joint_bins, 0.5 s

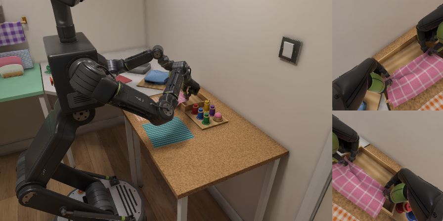R joints 50 7 -47 79 27 -81 43, 572 15 67, -12 15 -98, 99 11 -10, 0, tips 16 39 124, 17 53 125, 6 45 63, -10 43 56, -22 42 51. L joints 41 26 -30 89 38 -80 25, 573 170 66, -12 -16 -98, -99 13 10, 0, tips 16 -40 123, 16 -55 124, 6 -45 63, -11 -43 56, -22 -42 51. Torso joints 396. Base. Camera -61 -1046 731, 36 77 -52, 90 -44 -1

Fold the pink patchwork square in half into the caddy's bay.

139 116 131 82 136 147 110 1 128 128 128 128 128 128 128 128 128 128 128 128 128 128 128 143 115 123 85 129 140 112 0 128 128 128 128 128 128 128 128 128 128 128 128 128 128 128 128 128 128 128
